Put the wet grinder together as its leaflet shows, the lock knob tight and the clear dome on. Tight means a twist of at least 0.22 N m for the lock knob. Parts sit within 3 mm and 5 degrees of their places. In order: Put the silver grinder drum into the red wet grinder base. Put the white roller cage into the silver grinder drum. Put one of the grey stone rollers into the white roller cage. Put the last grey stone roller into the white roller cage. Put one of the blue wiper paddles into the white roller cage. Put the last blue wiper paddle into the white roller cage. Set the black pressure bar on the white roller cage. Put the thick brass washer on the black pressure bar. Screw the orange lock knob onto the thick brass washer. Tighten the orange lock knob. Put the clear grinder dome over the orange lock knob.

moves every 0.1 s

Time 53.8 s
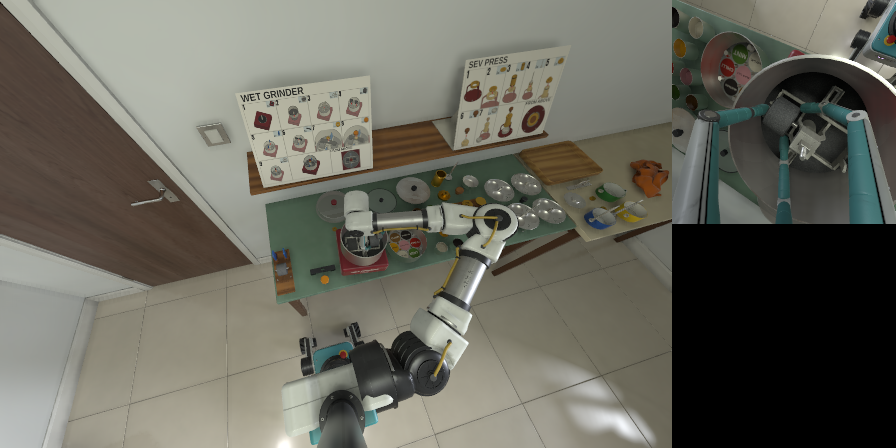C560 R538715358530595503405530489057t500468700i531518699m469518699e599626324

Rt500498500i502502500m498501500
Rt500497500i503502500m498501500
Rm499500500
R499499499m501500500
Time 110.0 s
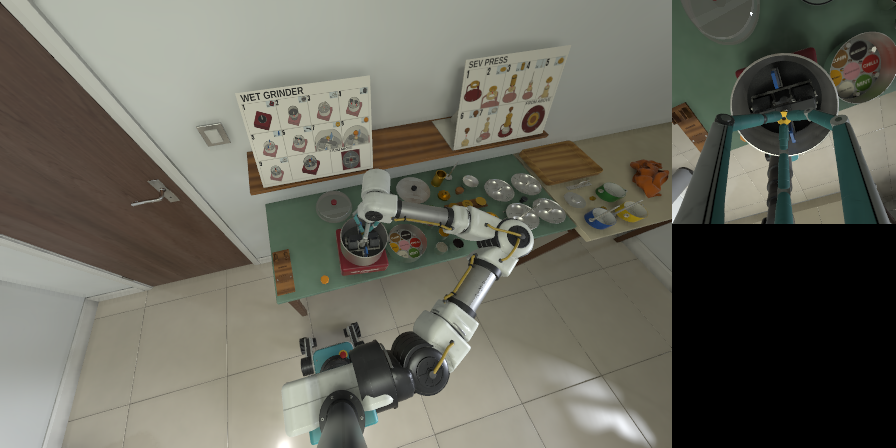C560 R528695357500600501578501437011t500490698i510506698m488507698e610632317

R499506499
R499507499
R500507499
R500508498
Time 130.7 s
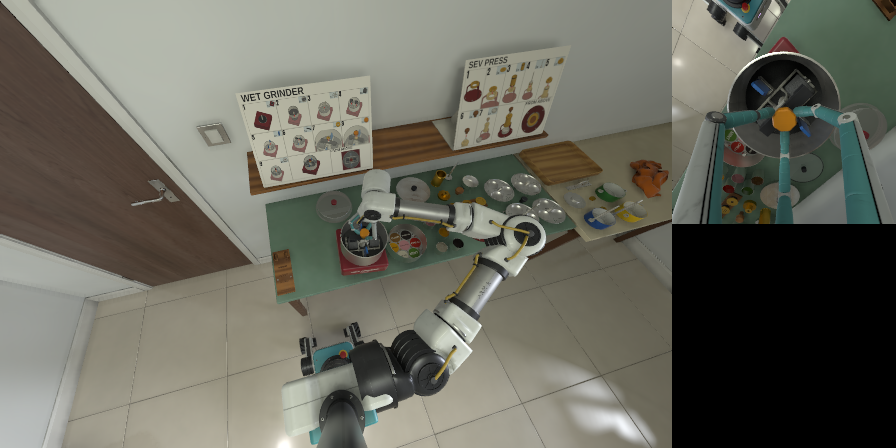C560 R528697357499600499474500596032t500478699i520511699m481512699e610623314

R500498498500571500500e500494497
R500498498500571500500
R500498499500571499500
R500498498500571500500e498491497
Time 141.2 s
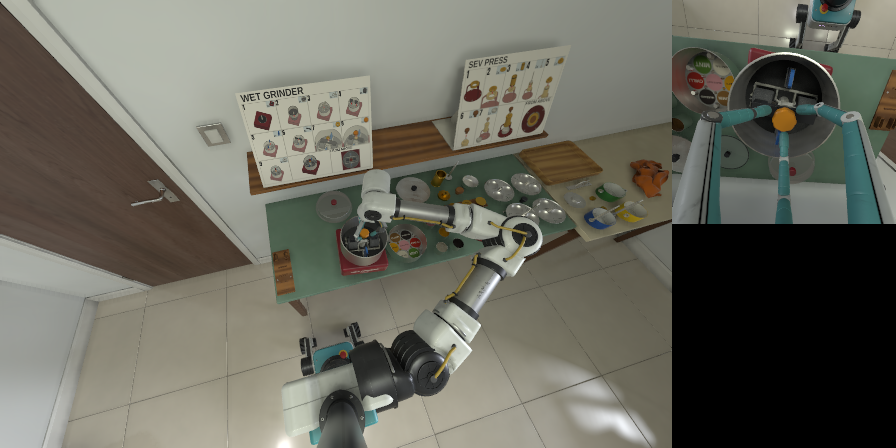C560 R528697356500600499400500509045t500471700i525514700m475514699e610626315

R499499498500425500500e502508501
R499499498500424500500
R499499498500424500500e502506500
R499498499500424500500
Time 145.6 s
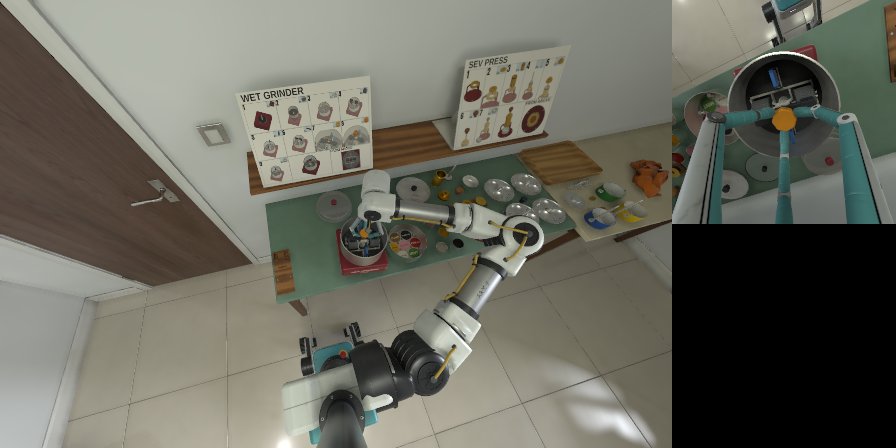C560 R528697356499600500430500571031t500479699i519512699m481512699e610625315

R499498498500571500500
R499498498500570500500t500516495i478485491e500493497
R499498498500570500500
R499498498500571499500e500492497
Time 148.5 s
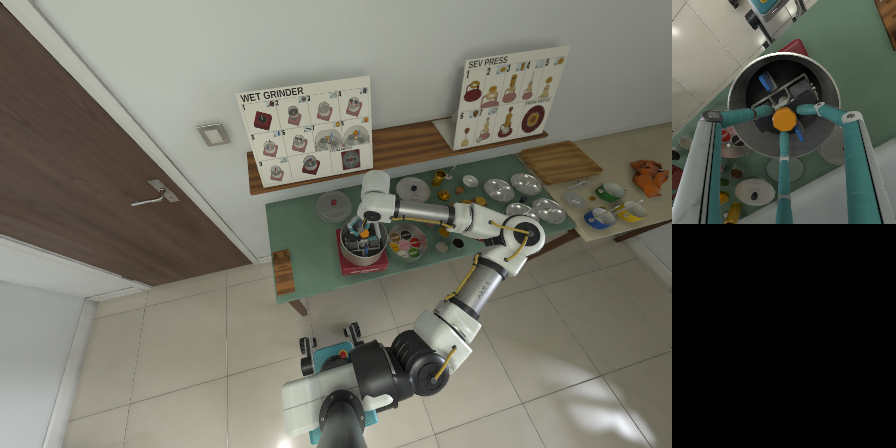C560 R528697356500600500434500575044t500472700i525514699m476515700e609624315

R499499498500424499500e502507501
R500499499500425499500
R499499499500424499500
R499498498500425500500e502509501
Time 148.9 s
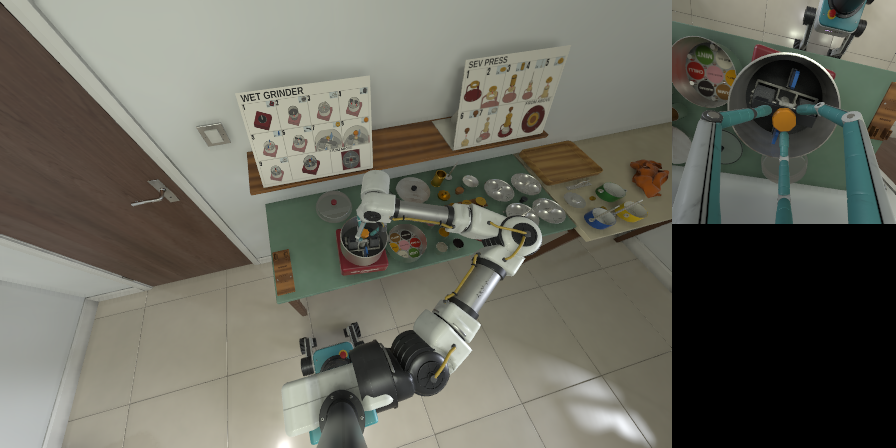C560 R528697356500600500400500498045t500472700i525514699m475514699e609627316

R499498499500424500500
R499499499500425500500e503507500
R499499498500424500500
R499499499500425500500
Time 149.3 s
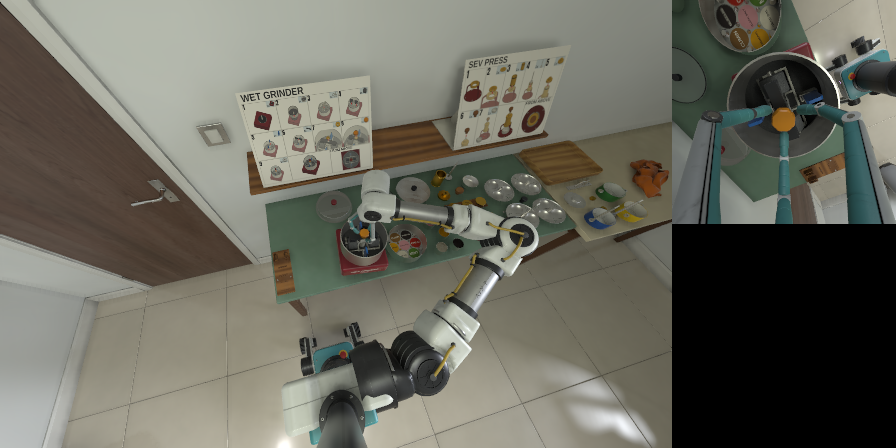C560 R528697356500600500437500422045t500472700i525514699m475514699e610629316

R499499499500424499500e503507500
R499499499500425499500
R499498499500424499500
R499498498500425500500e502507500
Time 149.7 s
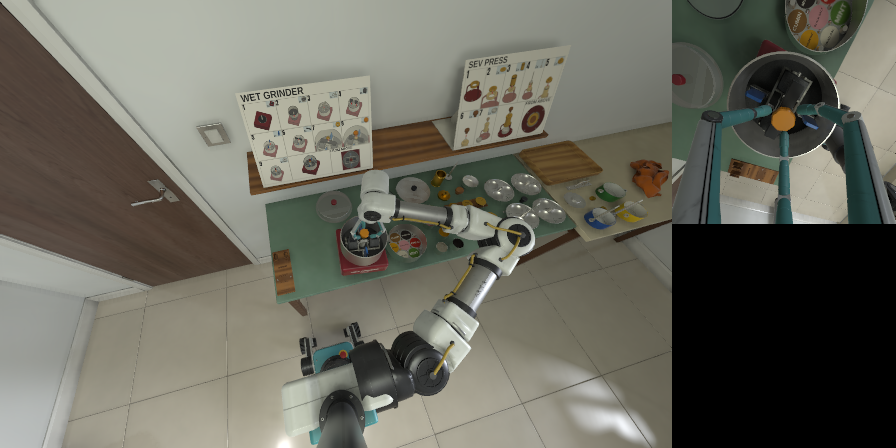C560 R528697356500600500518499402045t500472700i525514699m475514699e609631317

R499498499500424500500
R500499498500429500500
R499499498500448500500
hold
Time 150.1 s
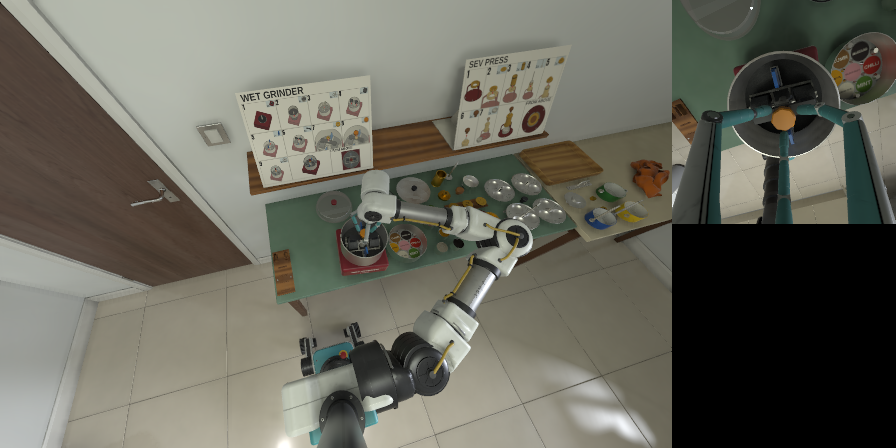C560 R528696356500600500584500445045t500472700i525514699m475514699e610633317

hold
hold
hold
Rt500503500i498499500m502498500
Rt500505500i496498500m504497500
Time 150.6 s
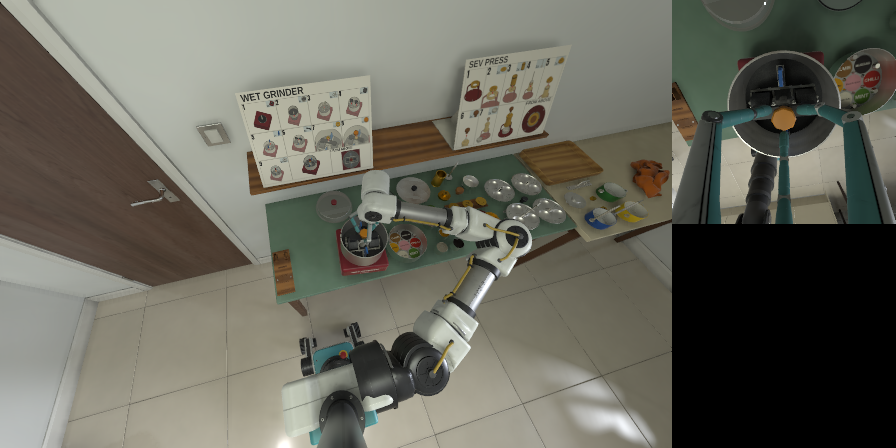C560 R528696356500600500588500452043t500473700i525514699m476514699e610634317

Rt500505500i496498500
Rt500505500i496498500m504498500
Rt500500499i496498500m504498500
Ri499500500m504498500
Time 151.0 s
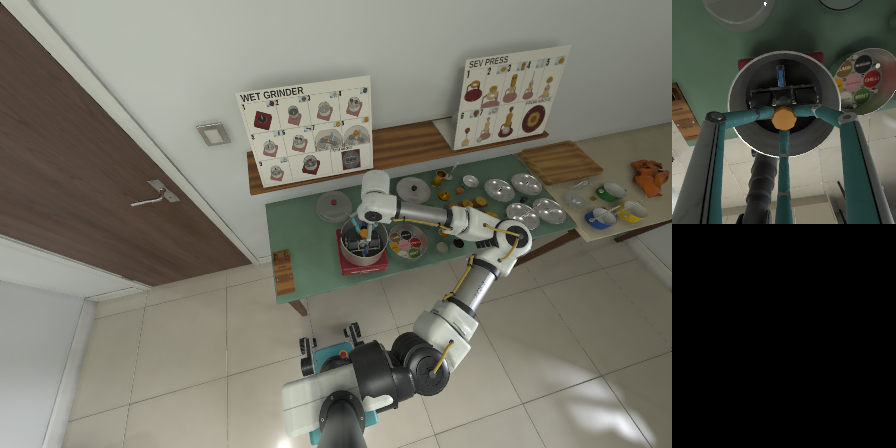C560 R528696356500600500588500452035t500475699i521512700m481511700e610634317

Rt500507498i494497498m505497498
Rt500517496i483490494m515491494
Rt500520495i479487492m520489492
Rt500518495i479487492m520488492
R500498499500503500500e503498497
R500498499500522500500t500518495i478486492m521487492e502495497
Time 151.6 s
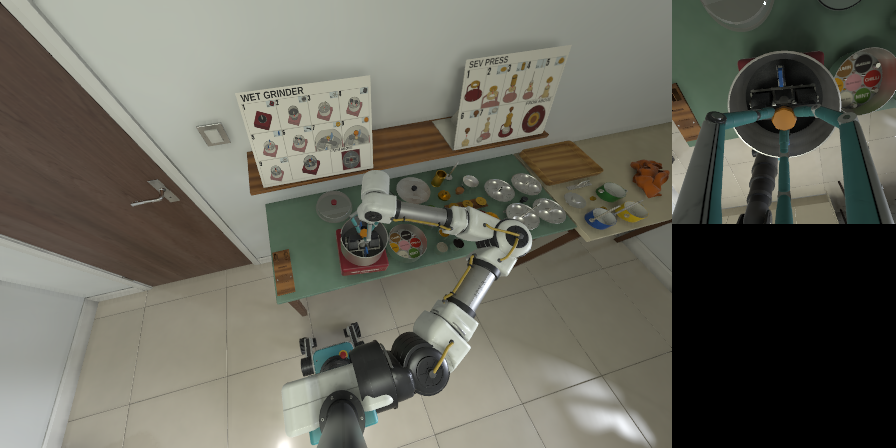C560 R528697356500600500587500451031t500478699i520511699m482511699e610634317

R500498499500544500500i478487492
R500499499500561500500t500517495i479488493m519488493
R500499499500567500500t500520494i477486491m522486491e502496497
R500498498500569499500t500522493i474484489m525485489
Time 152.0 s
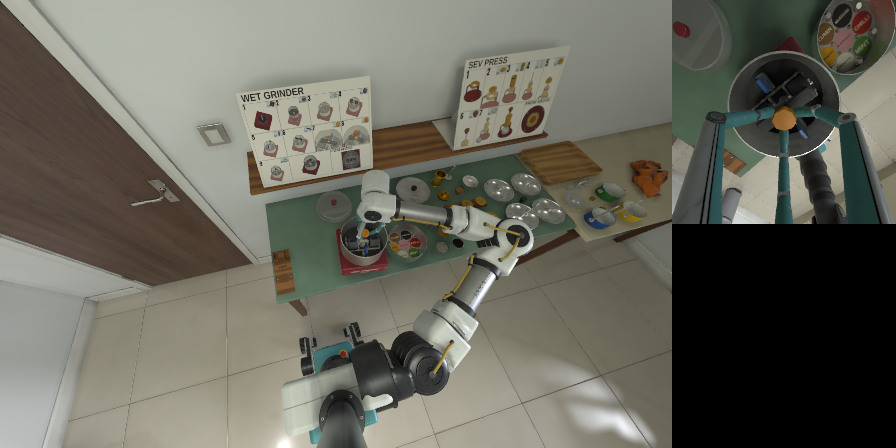C560 R528697356500600500538500408031t500478699i519511699m482510699e610632317

R500498498500569499500t500524492i472483488m528483488
R500498498500570499500e501496498
R500498498501570500500i472483488
R500498498501570500500e501494497
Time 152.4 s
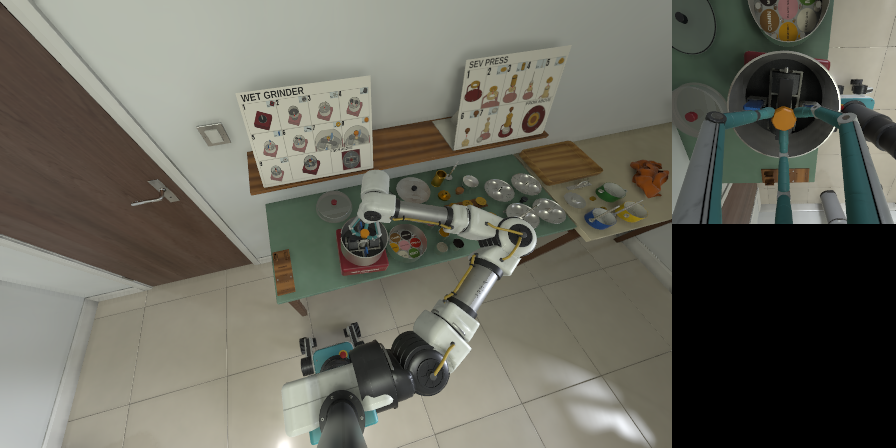C560 R528697356500600500460500408031t500478699i519511699m482510699e610630316

R500498498500569500500
R500498498500569500500
R500498498500570500500e501494497
R500498497500570500500
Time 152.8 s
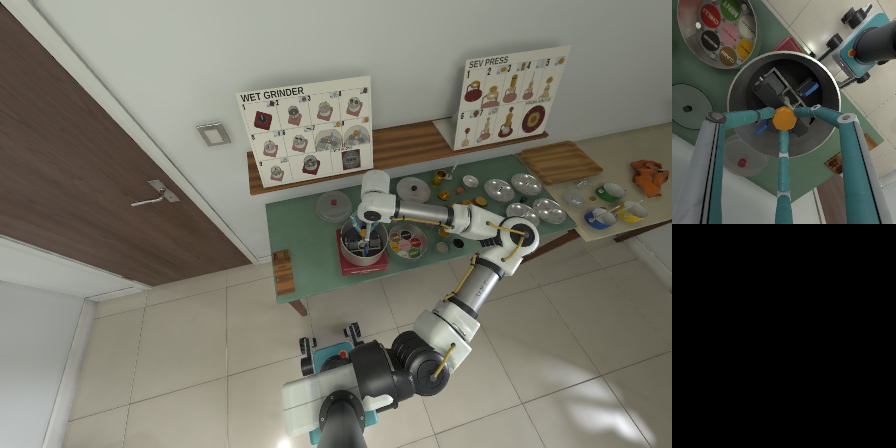C560 R528697356500600500407500464031t500478699i519512699m481510699e610628316

R500498497500570500500
R500498497500569500500i473481488m529483487e501494497
R500498497500569500500
R500498497500570500500
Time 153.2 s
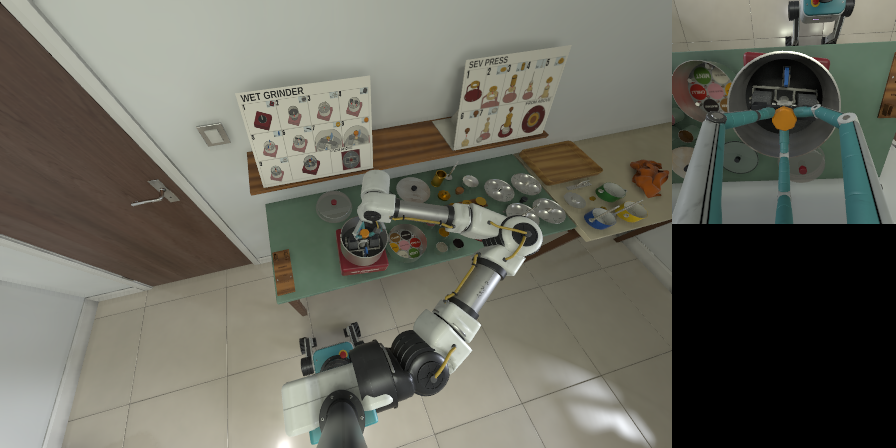C560 R528697356500600500409500542031t500479699i519512699m482511699e610626315

R500498497500567500500e502494496
R499498497500554500500
R499498497500539500500
R499498497500527500500i470483488m526479488
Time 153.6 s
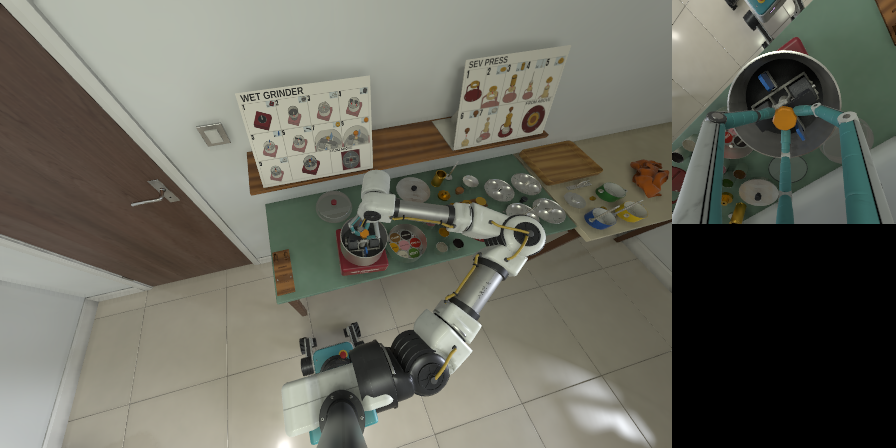C560 R528697356500600500449500586031t500479699i521510699m484513699e609624314

R498498497500521500500
R498498497500516500500t500522493i469485487m525478488
R498498497500512500500
R498498497500509500500
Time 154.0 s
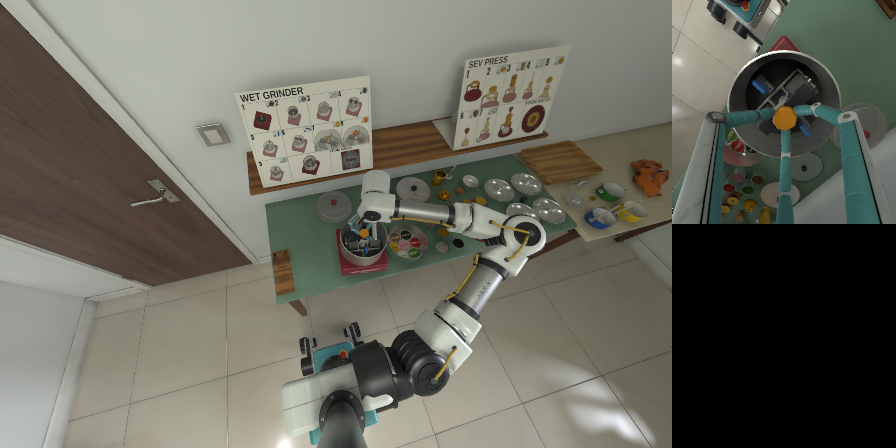C560 R528697356500600500465500594031t500479699i522510699m484513699e609624314

R498498497500507500500i468486487m524477488
R498498497500507500500
R498498497500507500500
R498498497500507500500i467487487m523476488
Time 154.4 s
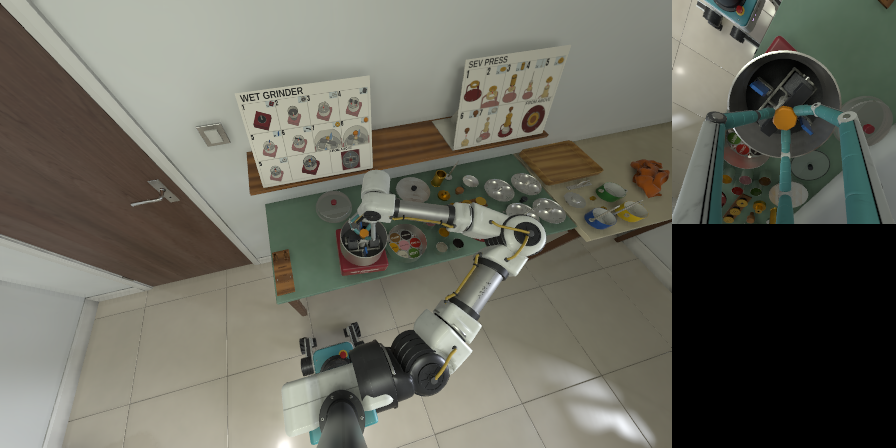C560 R528697356500600500473500596031t500479699i521510699m484513699e609623314

R498498497500507500500
R499498498500499500500
Ri466488487m523475487
hold
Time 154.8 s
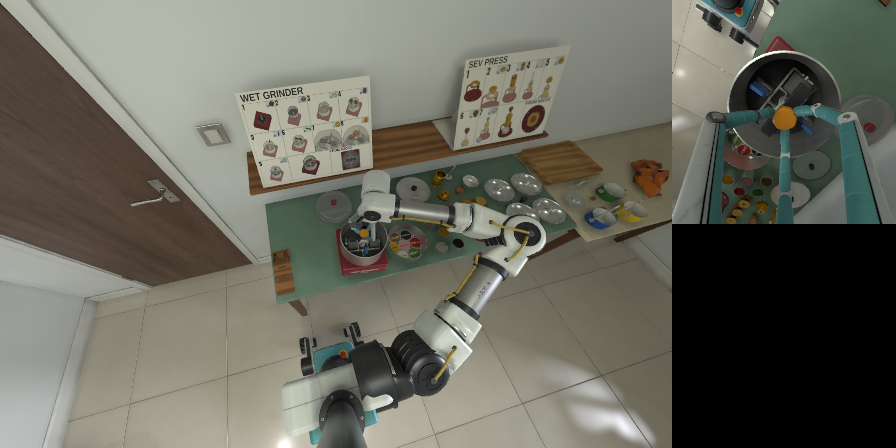C560 R528697356500600500473500596031t500479699i521511699m483512699e609624314

hold
hold
R499498498500504500500t501524492i464486485m526474486
R499498498500507500500t501526492i462485484m527472485
R499498498500507500500t501526491i461485483m528472484
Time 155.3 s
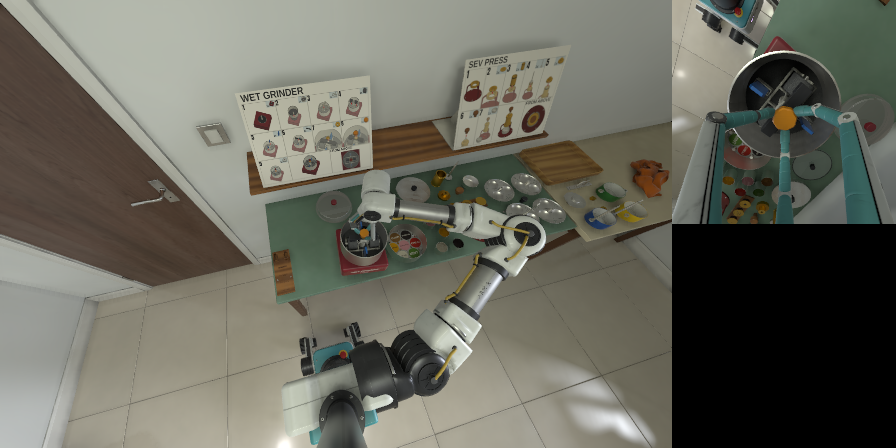C560 R528697356500600500475500597031t500479699i521511699m483512699e609624314

hold
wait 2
Rt500520494i470489489m523481489
Rt500507498i490496497m507492497
Rt500499500i501500500m499500500
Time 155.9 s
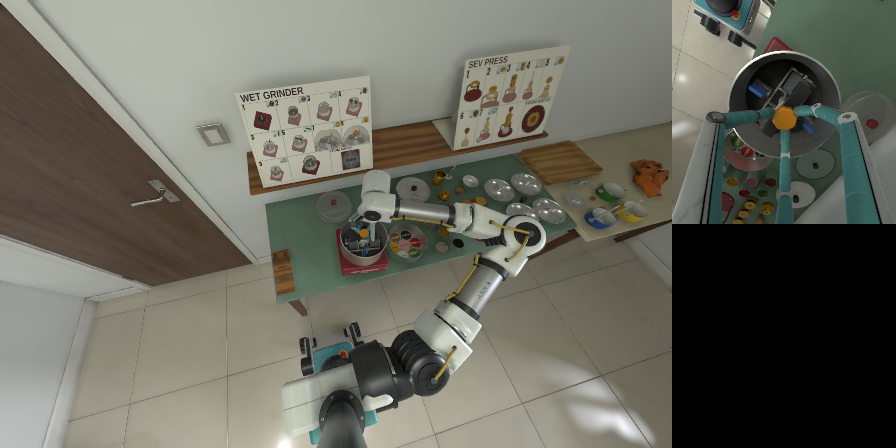C560 R528697356499600500478500598032t500479699i521511699m483513699e609624314

Rt500499500i501500500m499500500
Rt500498500i501501500m498500500
R499499499t500498500i501501500m498500500
Rt500495500i503503500m495501500
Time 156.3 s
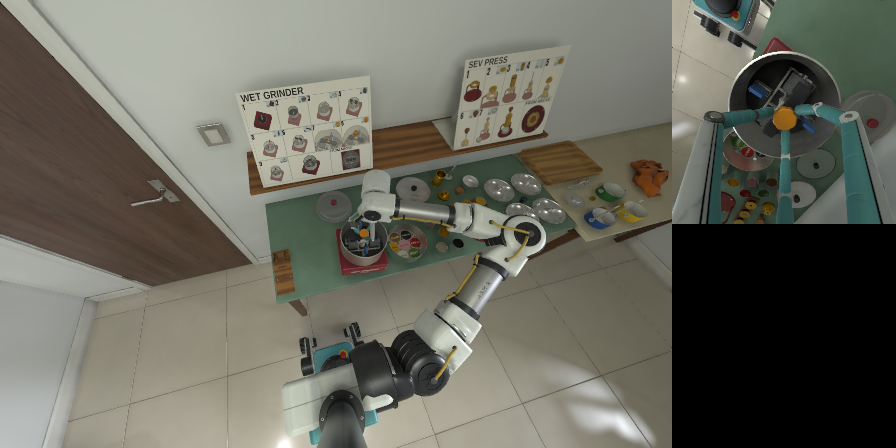C560 R528697356499600500479500598037t500476699i524512700m480514699e609624314

Rm495501500
Ri501501500
Rt500499500m498500500
R499497499t500499501
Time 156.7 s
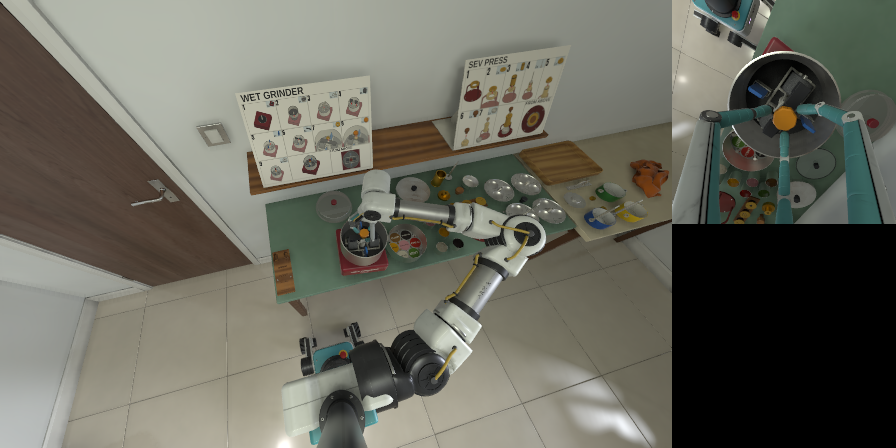C560 R528697356500600500479500598045t500471699i526514700m475515699e609624314

R499490499
R499482499
R497476503501501500500i500501500
R494476509501502500500
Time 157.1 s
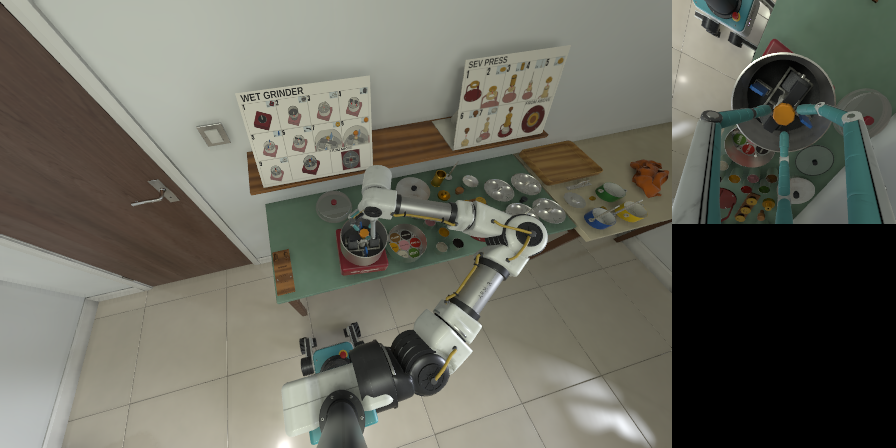C560 R528692357499600500480500598046t500471700i526515700m475515699e609622314

R487482522503506501500e487490507
R480490535506510502500e482490511
R474500545510517504500
R471508551513522507500
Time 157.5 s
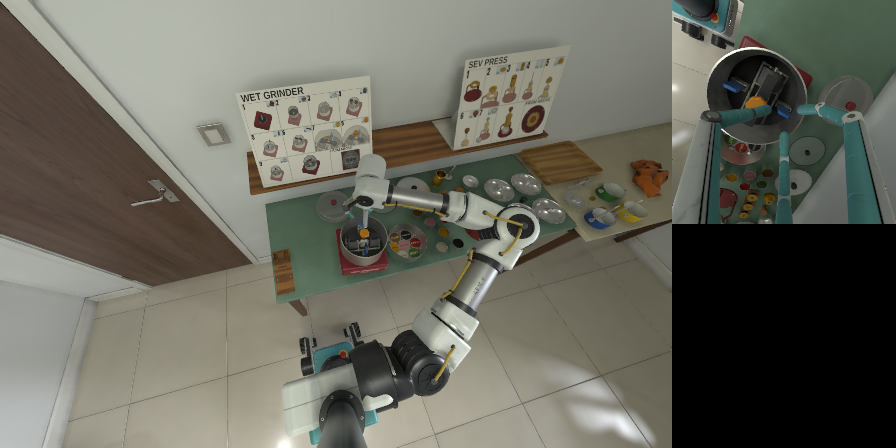C560 R521689370497600507493493599046t500471700i526515700m475515699e603619318

R470517552515526509500
R471524552516528511500
R473531549516528513500e492518513
R474536547516528514500e493522513
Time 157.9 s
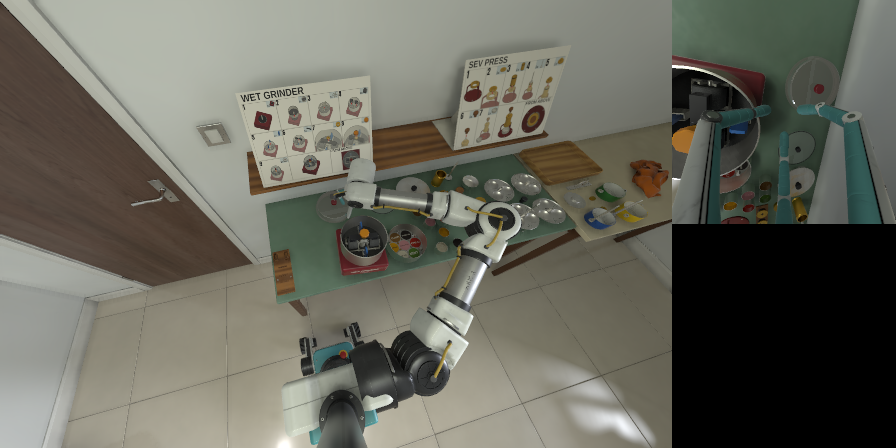C560 R512697389491596526526477594046t500471700i526515700m475515699e598622323

R476541544516527516500e494527513
R476544543515526517500e494532514
R477547541514524518500
R478548539512521517500
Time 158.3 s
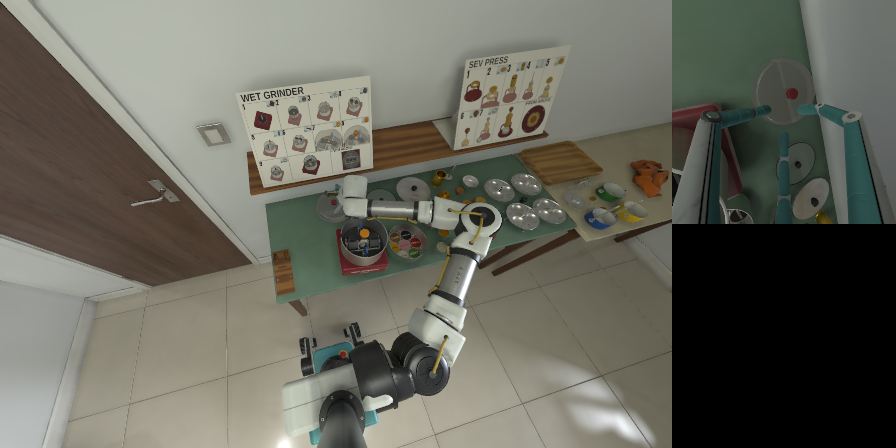C560 R504711405485588544557471577046t500471700i526515700m475515699e595631328

R481546535509516514500
R485540530506511509500
R489530521504505505500e488521509
R493520514
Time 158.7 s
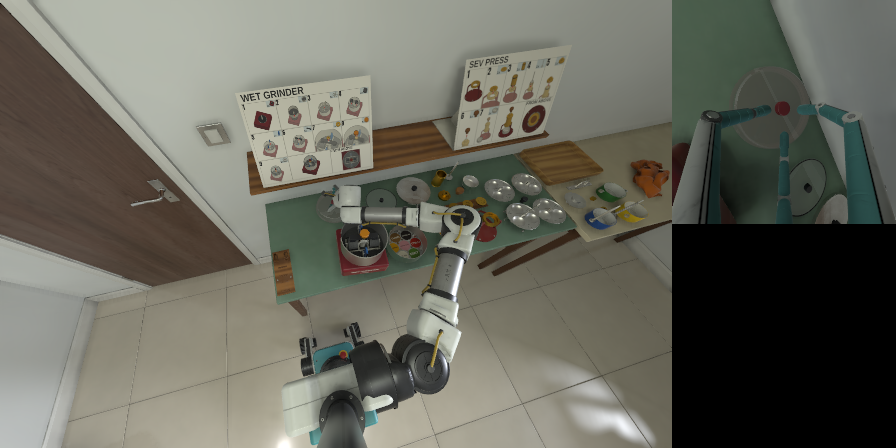C560 R499724415482584552568473567046t500471700i526515700m475515699e590642332

R497510506
hold
hold
hold
hold
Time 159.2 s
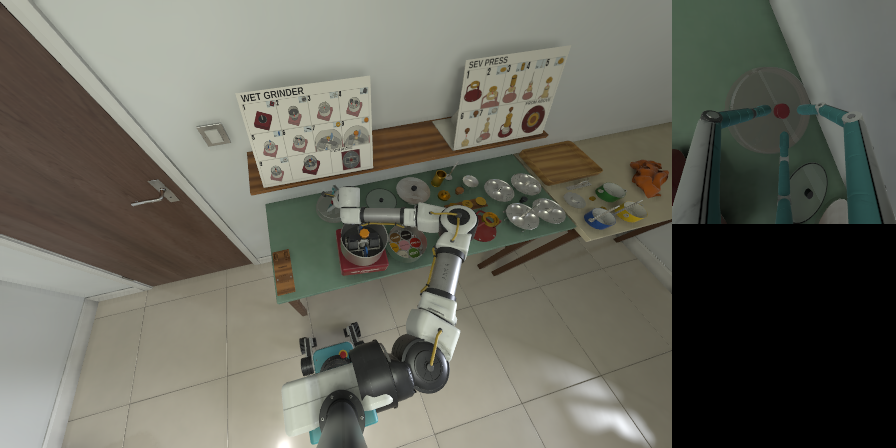C560 R499726417482583553568472567046t500471700i526515700m475515699e589643333

R497507504t500502500i498499500m501499500
R496515510t500507498i492495498m507496498
R494521514t500501500i498499500m501499500
R495520514501500500500
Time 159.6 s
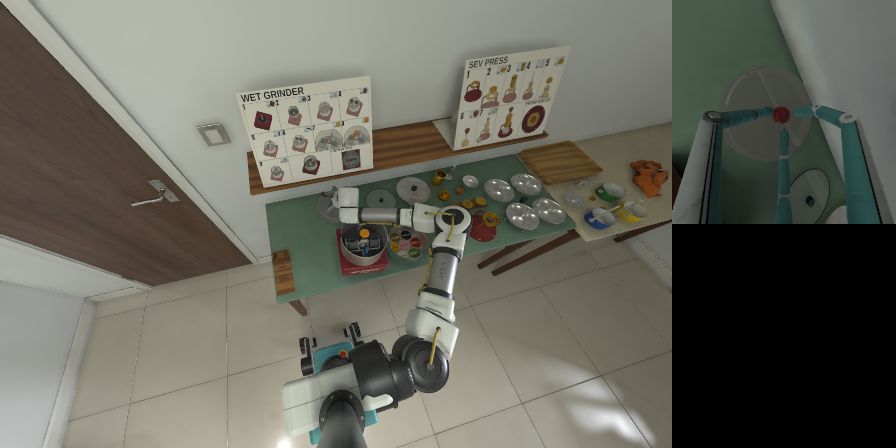C560 R498732420482583552568472567038t500474699i522513699m478513699e586646335

R495516510
R497512507
R498507504i501500500
hold
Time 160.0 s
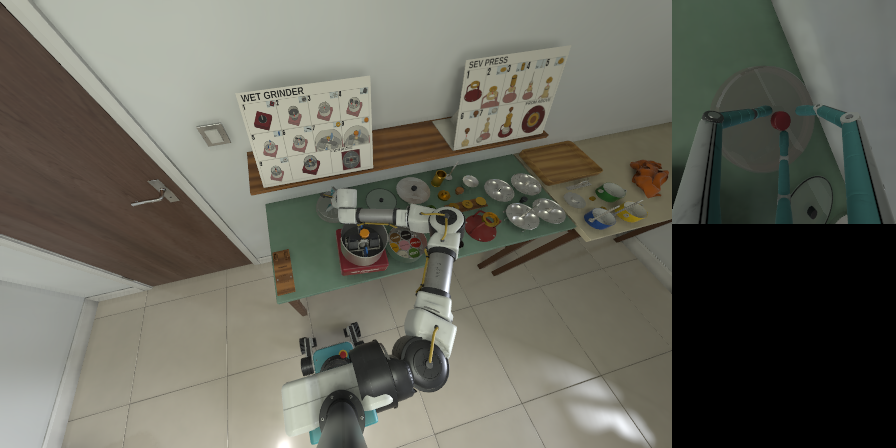C560 R497736423482583553568472567042t500473700i523514700m477514699e584649336

hold
hold
Rt500503500i497499500m502499500
Rt500506500i496498500m504498500
Ri496498500
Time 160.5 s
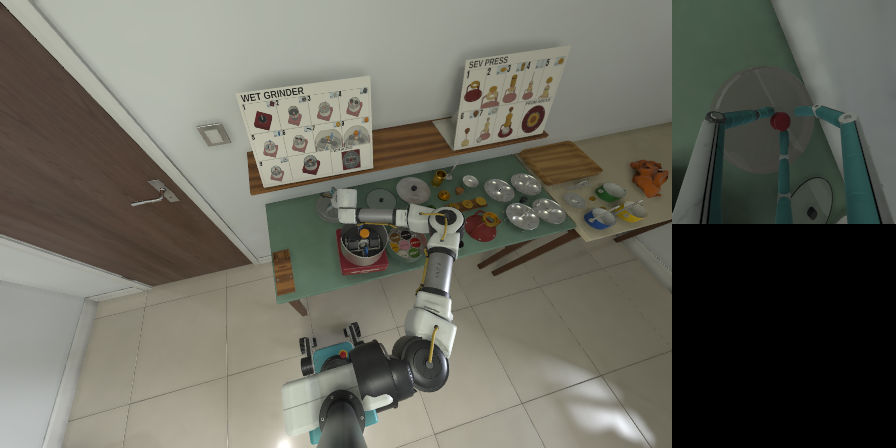C560 R497736423482583553568472567035t500477700i521512699m479512699e584649336

Rt500506500i496497500m503498500
Rt500500499i496497500m504497500
Ri496497500m499500500
Rt500499500i496498500
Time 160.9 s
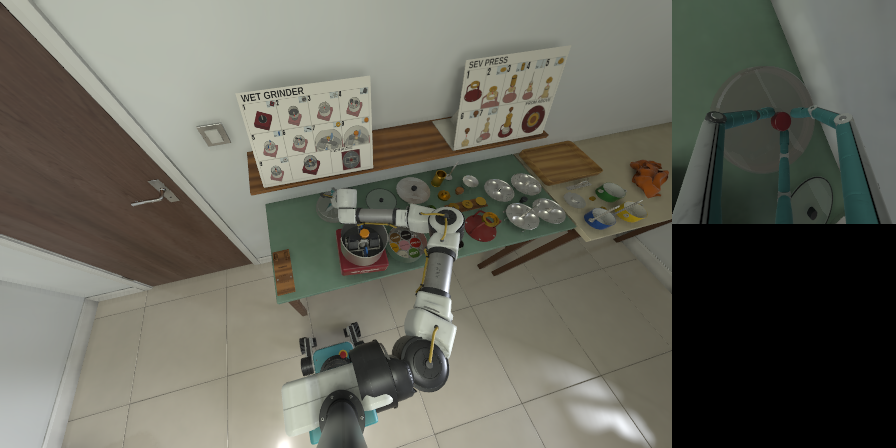C560 R497736423482583553568472567030t500477699i515509699m480512700e584649336

Ri496498500
Rt500499500i496498500
Ri496498500
Rt500505499i496498498m504497499
Rt500510498i491495496m510494497
Rt500512497i487493495m514492496
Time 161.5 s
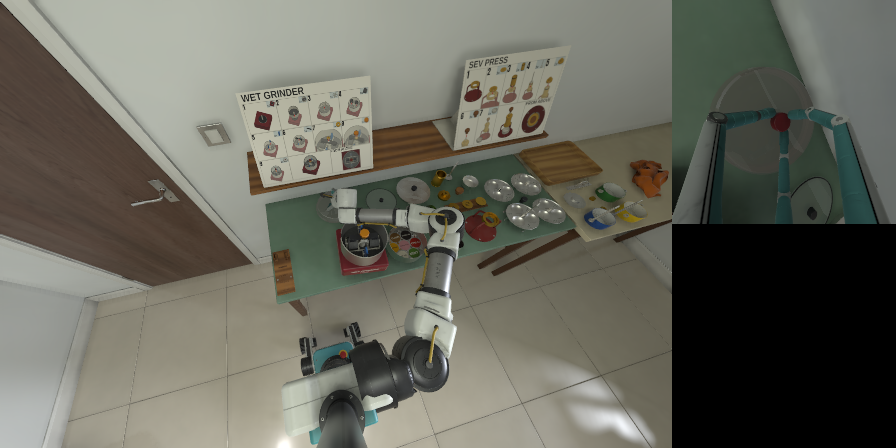C560 R497736423482583553568472567025t500479699i511507699m481512699e584649336

Rt500511497i486492495m514492496
R499497497
R500488491m514491495e504492498
R498476483500499500500e508485496
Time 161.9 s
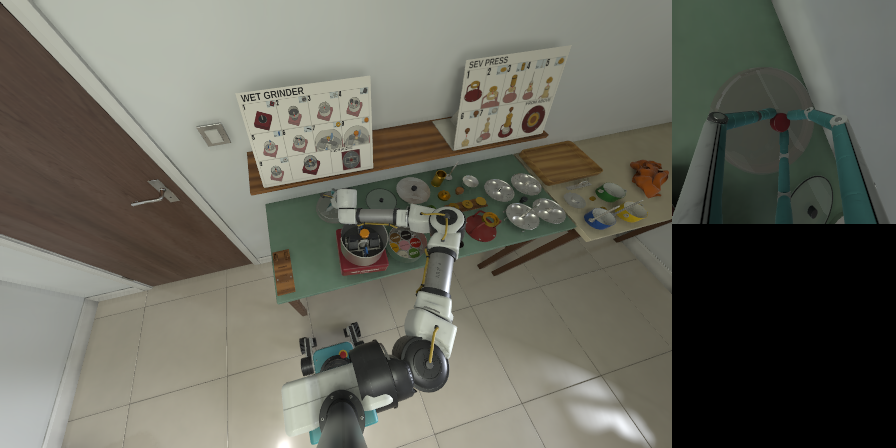C560 R497735422482583553568472567023t500480699i510506699m481511699e584649336

R491461474500497500500i488493495
R483452467499495499500
R474448463498492499500t500512496i486493494m517490494
R470449461498489498500t500514495i484492493m519489493e497470497
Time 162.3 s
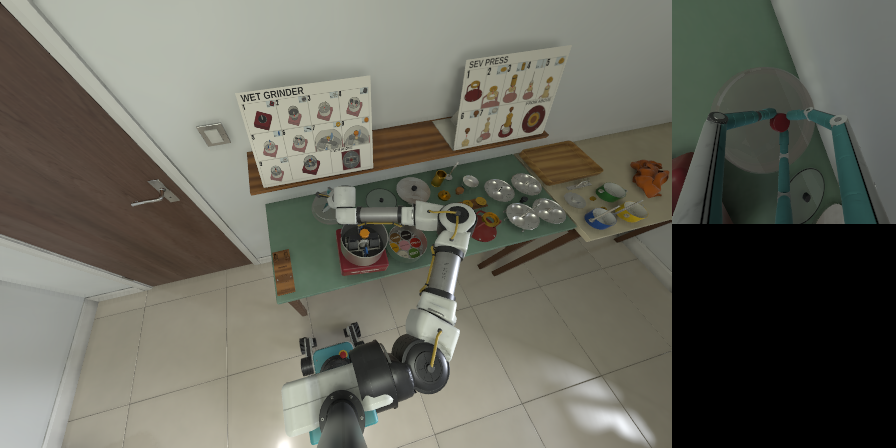C560 R491720411479583551564472572023t500480699i510506699m481512699e587641334

R469451458498486498500t500515495i482491492m521488492
R473452456498484498500m521487492
R478452453498483499500
R483451452498483499500e511474488
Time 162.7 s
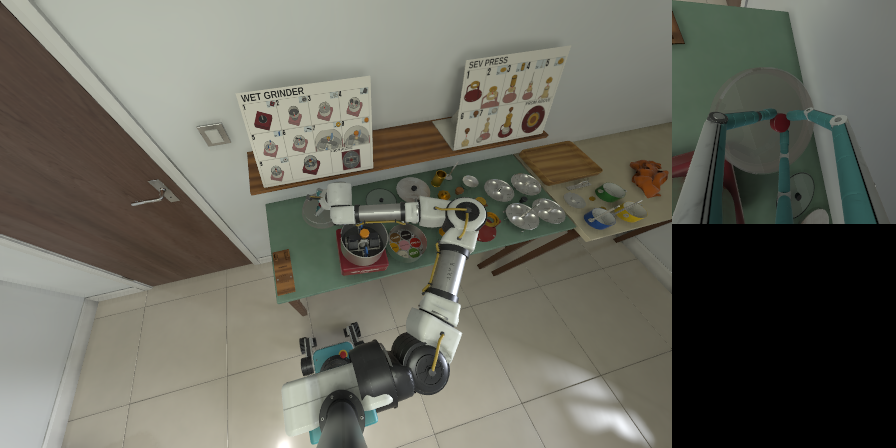C560 R482704397472585545549473583022t500481698i509506698m481512699e587632332

R489448453498483499500e513474486
R494445456498484499500e515474484
R503446462499484500500e521479481
R512450467499485500500
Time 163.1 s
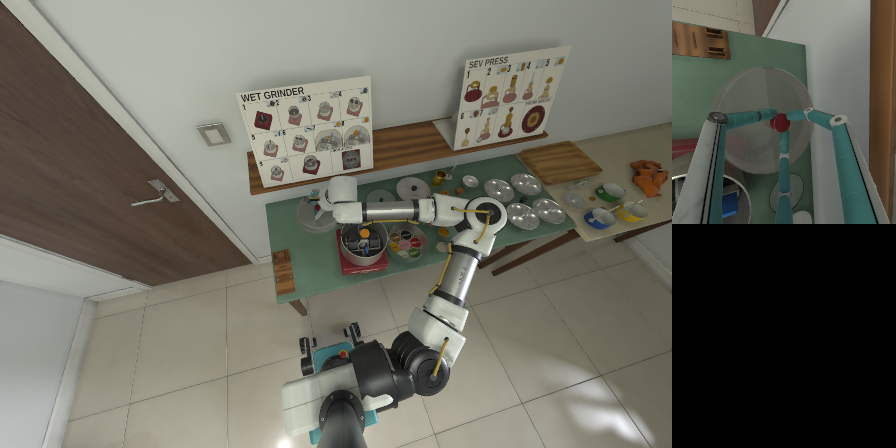C560 R480687383464585538533474591022t500481698i509506698m481512699e592623327

R526457469500485501500
R538464468500485501500
R550473467500484501500
R557480468500484501500
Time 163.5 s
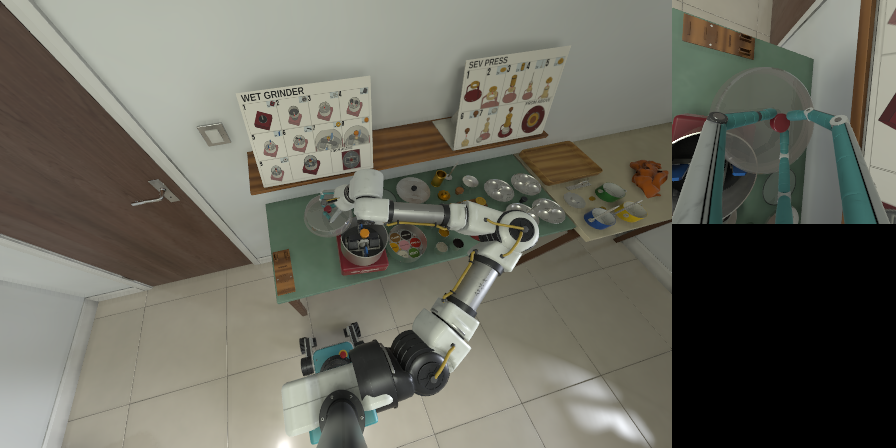C560 R493675372457585531517474595022t500481698i509506698m481512699e606622317

R562487470501484501500i483492493
R564494472501485501500e555530448
R563500474501487501500
R560504476501490501500
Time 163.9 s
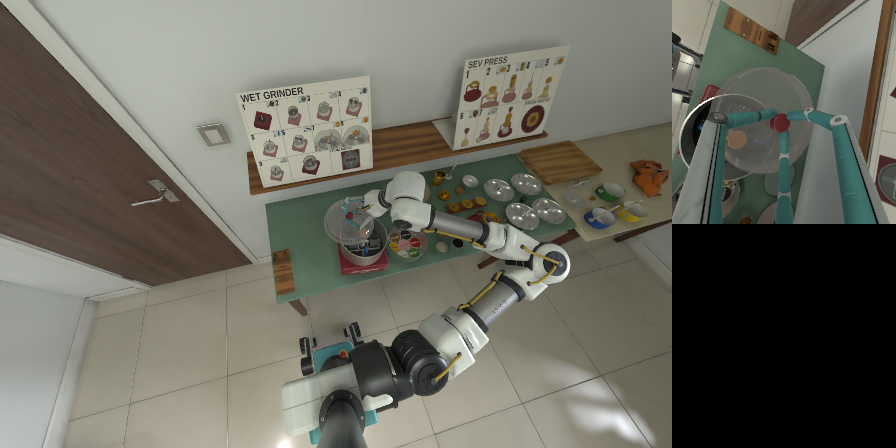C560 R513674363450583525502472596022t500481698i509506698m481512699e623632301

R551507480500493501500
R540507484
R525505489
R513503494
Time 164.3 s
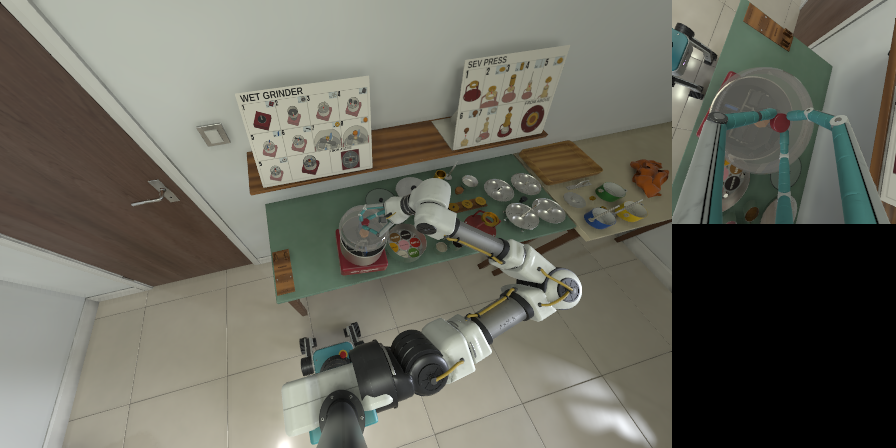C560 R526676358448582523497472596022t500481698i509506698m481512699e632641288

R505501497
hold
hold
hold
R498505498500500499500
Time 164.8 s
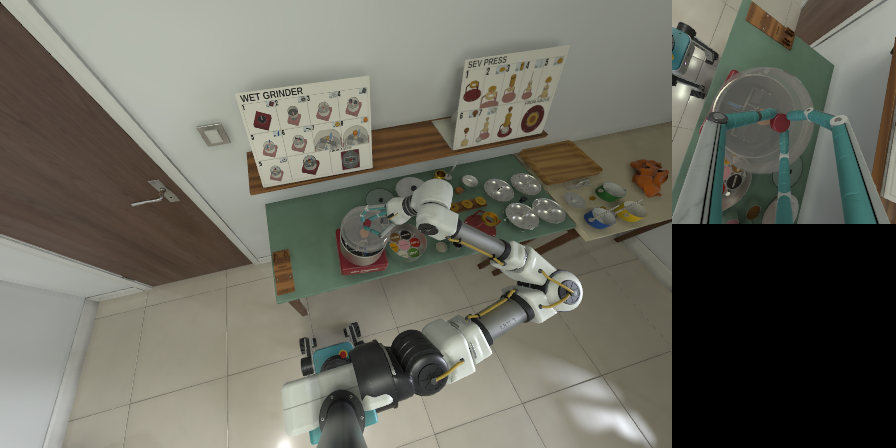C560 R527677357449583523497472596022t500481698i509506698m481512699e633642287

R497512498
R497518497t500513496i482493493m521486491
R497519497
R498516497
